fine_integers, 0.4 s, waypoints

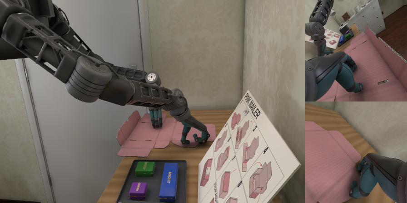R 619 -113 819, -10 0 -100, 99 4 -10, 23, tips 17 21 106, 16 74 108, 6 44 74, -10 40 66. L 486 127 836, 5 -3 -100, 10 99 -3, 50, tips 15 -15 124, 20 -83 125, 4 -77 125, -12 -80 122. Base. Camera 397 -1003 1283, 7 96 -28, 99 -10 -7
61859,-11324,81919,-21262,-22145,1075,2300,1663,2076,10618,1629,7402,10806,624,4350,7437,-980,4025,6611,48564,12691,83594,1532,30895,-488,4962,1472,-1538,12441,1984,-8306,12472,439,-7692,12491,-1217,-8024,12171,0,0,0

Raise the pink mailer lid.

60870,-11179,81824,-21237,-22125,1134,2294,1652,2130,10569,1670,7379,10815,625,4352,7448,-979,4025,6622,47690,12988,81598,1621,30993,-136,4874,1468,-1535,12488,2079,-8039,12541,432,-7881,12562,-1213,-8045,12173,-9,10,-3
